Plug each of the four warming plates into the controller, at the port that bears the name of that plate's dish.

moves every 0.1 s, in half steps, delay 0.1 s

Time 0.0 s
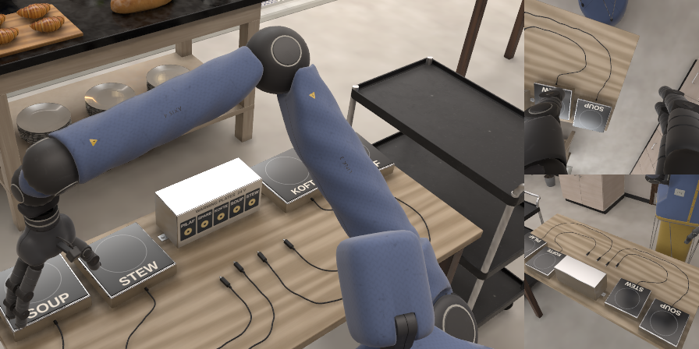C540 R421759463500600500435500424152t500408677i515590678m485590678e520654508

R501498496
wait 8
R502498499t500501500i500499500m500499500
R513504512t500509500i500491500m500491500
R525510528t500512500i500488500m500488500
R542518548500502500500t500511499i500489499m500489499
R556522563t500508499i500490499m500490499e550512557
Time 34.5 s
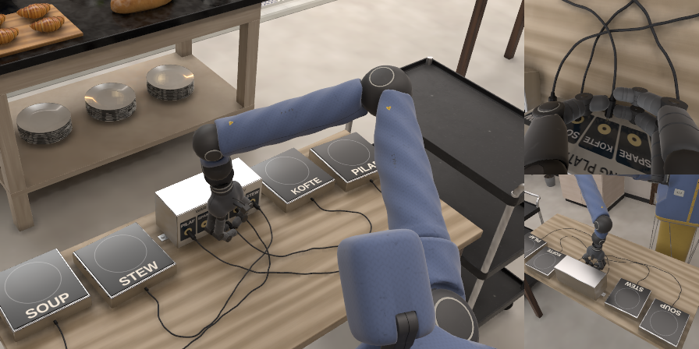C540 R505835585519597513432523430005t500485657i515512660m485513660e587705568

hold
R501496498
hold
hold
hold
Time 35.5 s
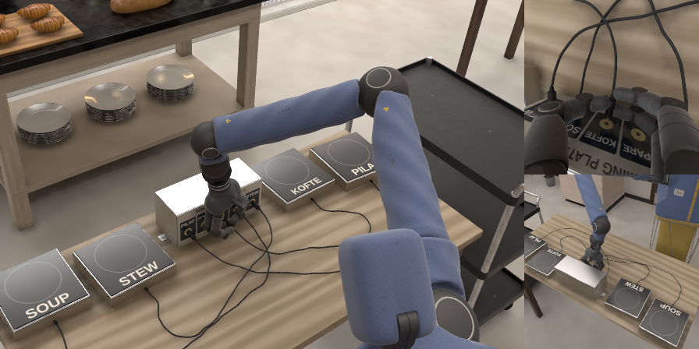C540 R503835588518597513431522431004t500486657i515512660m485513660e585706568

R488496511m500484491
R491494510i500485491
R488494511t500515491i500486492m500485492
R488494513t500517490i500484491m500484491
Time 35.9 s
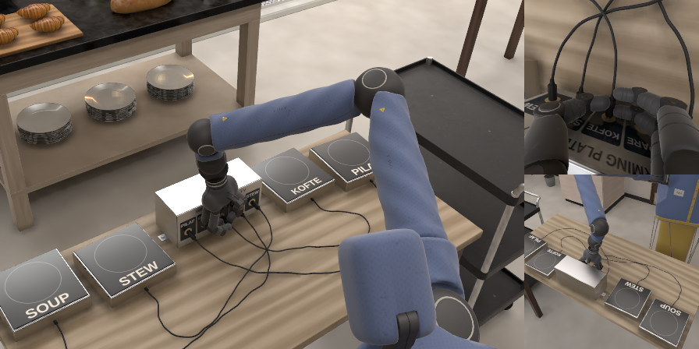C540 R501835591519597513431522431004t500486657i515512660m485513660e583706568

R489494509
R492494506
Rt500517489m500483490
hold
Ri500484491
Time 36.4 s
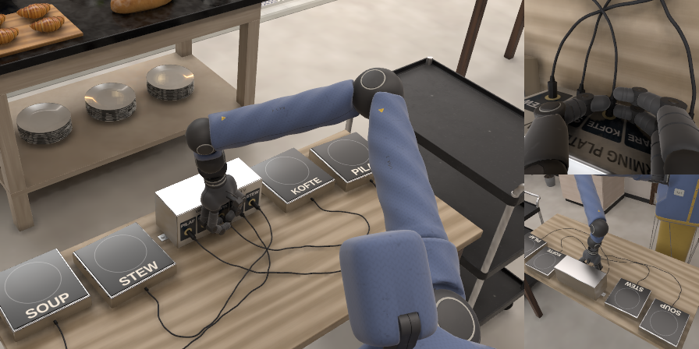C540 R500835591519597513431523431004t500486658i515512660m485513661e582707568

R498496501t500508494i500493495m500492494
R501496496t500493499i500509499m500508498
R501496496t500481501i500518500m500514499
R502494494t500479502m500516500
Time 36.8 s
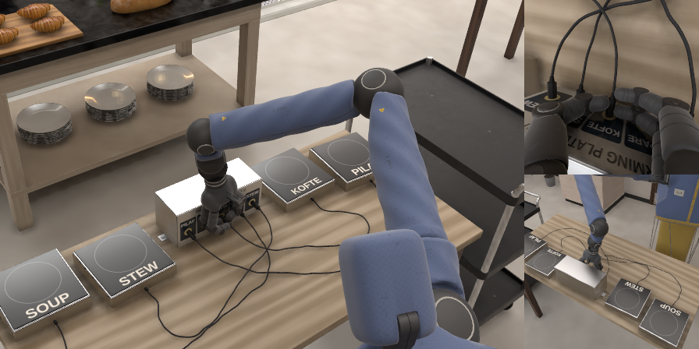C540 R500835591518597514431522431010t500483657i515516659m485516659e583707569

R507490490i500515501m500515501e502494499
R511486485t500494501i500507500m500508501
R512478481t500499500
R512470481
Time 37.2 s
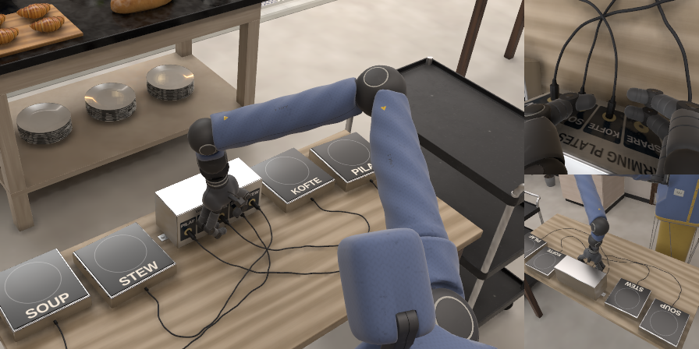C540 R502833590518597514431523431045t500465659i515532660m485532660e584705568

R515456477498500501500
R521440473497500503500
R529426465494500507500e564478494
R531416461490500512500e581480493
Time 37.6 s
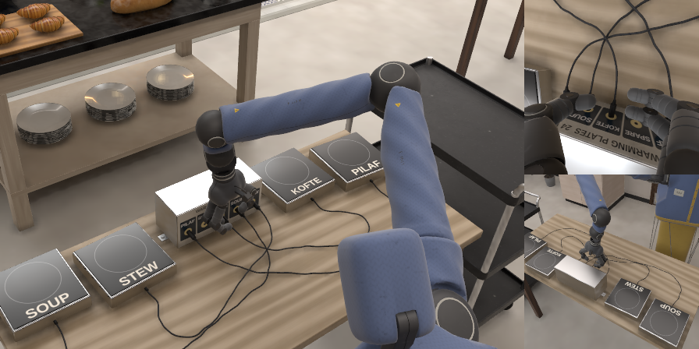C540 R506823585516598512431520431045t500465659i515533660m485532660e591701567

R533414460490498514500e588486491
R532414462490498514500e585486488
R530418463488500511500e574476483
R525426466489500509500e565472480
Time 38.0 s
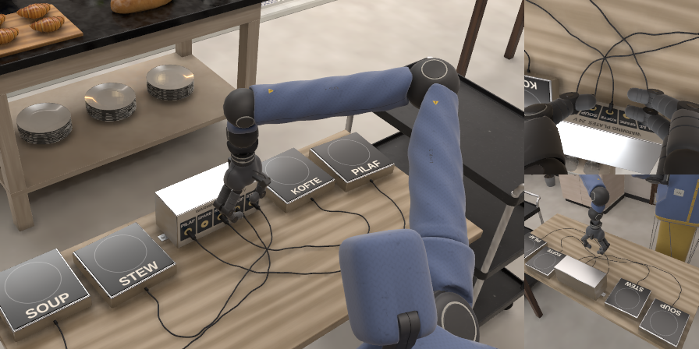C540 R512805576506600505430508429045t500465659i515533660m485532660e611697565

R519446472491500508500e548486485
R512462481494500505500
R507480490
hold
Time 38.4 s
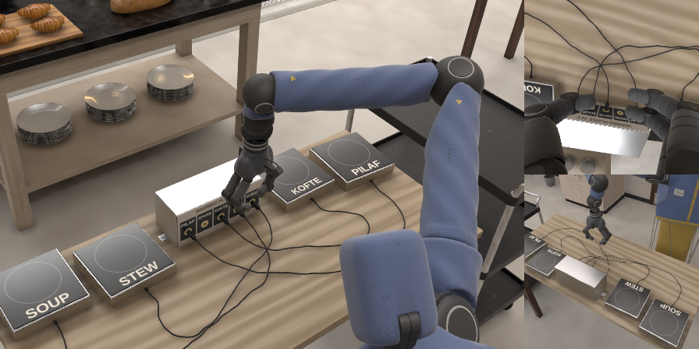C540 R516795571500600500430500429045t500465659i515533660m485532660e622692562

hold
hold
hold
hold
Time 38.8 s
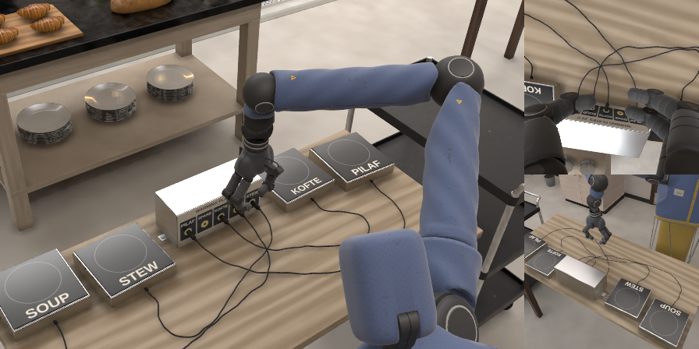C540 R516795571501600500430500429045t500465659i515533660m485532660e622692561

hold
hold
hold
hold
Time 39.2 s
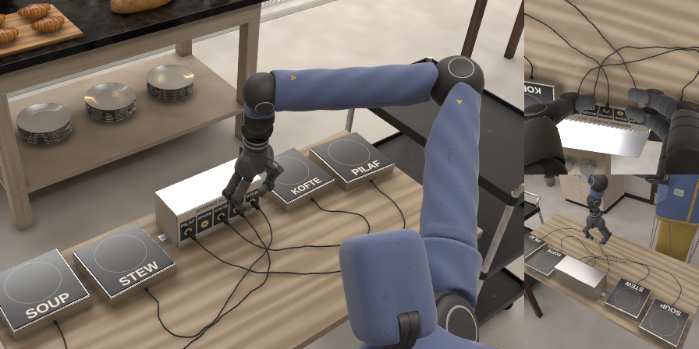C540 R516795571501600500430500429045t500465659i515533660m485532660e622692561

hold
hold
hold
hold
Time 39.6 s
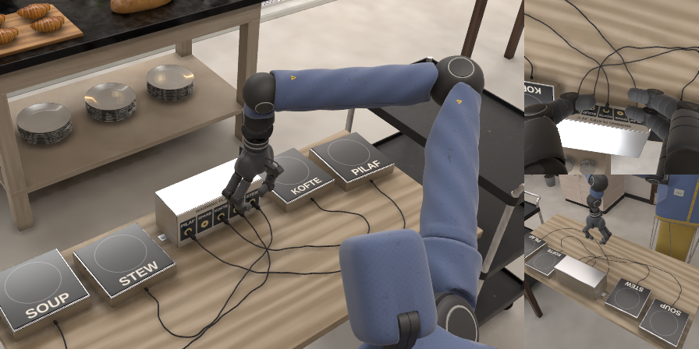C540 R516795571501600500430500429045t500465659i515533660m485532660e622692561

done
